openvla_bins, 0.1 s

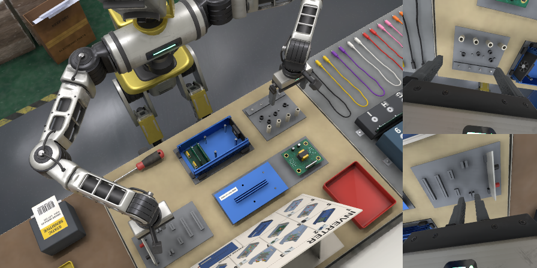R -126 275 1081, 7 46 89, -85 49 -18, 21. L 281 -133 1216, 7 46 89, -87 46 -17, 110. Base. Camera 1155, -7 -46 -89

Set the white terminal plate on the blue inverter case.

121 137 124 128 128 128 48 128 128 128 128 128 128 255 128 128 128
